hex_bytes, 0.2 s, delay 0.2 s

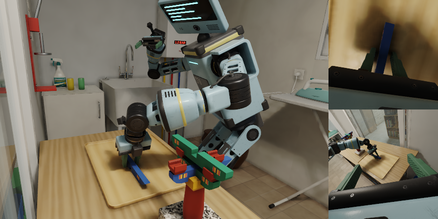R -97 -14 1232, -28 33 -90, -95 4 31, 110. L -107 396 704, -16 93 33, 88 -2 47, 36. Base. Camera 1179, 1 27 96, 100 -4 0

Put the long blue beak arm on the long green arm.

8008008008008008000007FB7FE800800800800FFA800800800
